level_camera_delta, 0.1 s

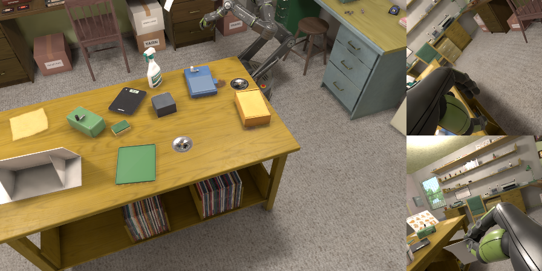R -278 1128 2347, -12 33 -94, -90 -44 -4, 0, tips 15 41 123, 24 48 125, 6 54 124, -10 43 56, -22 42 51. L -8 1157 1932, -21 98 1, 97 21 -7, 39, tips 15 -20 125, 23 -74 126, 6 -74 125, -10 -40 66, -21 -39 59. Base. Camera 2125, -2 76 65, 100 3 0

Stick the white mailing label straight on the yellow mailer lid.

R499501500500500500500t503508497i498495498m499495498r500499500l500500500 L499500500500500500501t500500500i500499500m500500500r500500500l500500500 B481515476
